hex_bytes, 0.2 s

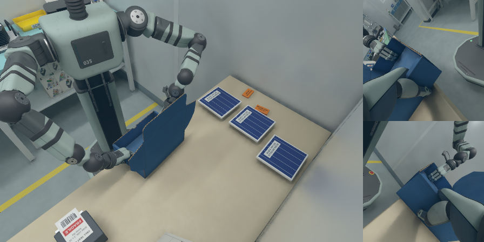R -224 884 520, 9 99 10, 64 -14 76, 4, tips 12 39 101, 17 54 104, 3 55 104, -11 56 102. L -67 895 733, 12 99 11, 70 -16 69, 6, tips 13 -37 105, 17 -57 103, 4 -56 104, -10 -55 102. Base. Camera 1710, 1 76 65, 100 -2 0

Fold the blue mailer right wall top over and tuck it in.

88F7FC7F172D7DD898FFF8018107FE7FF7F37F8800800800800800800800800800800800800EE5800800800800800800800800800800800800800800800
